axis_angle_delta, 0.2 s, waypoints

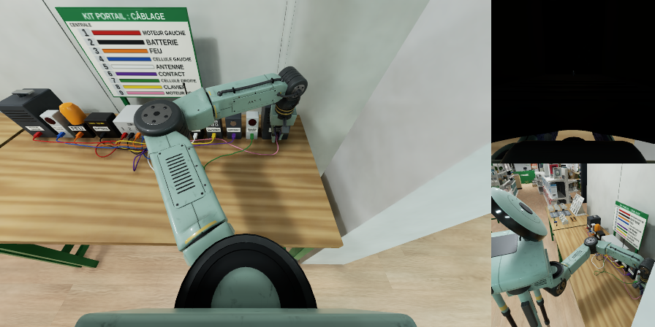R 761 -131 49, 21 0 -98, -1 -100 0, 15. Base. Head 0 50. Camera 233 0 505, 64 0 -77, 0 -100 0

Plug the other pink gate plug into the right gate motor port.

position: -0.2 0.0 0.0; rotation: 0.16 -0.99 0.03 0.1; gripper: 1.9
base: 0.0 0.0 0.0
head: -0.3 -0.2
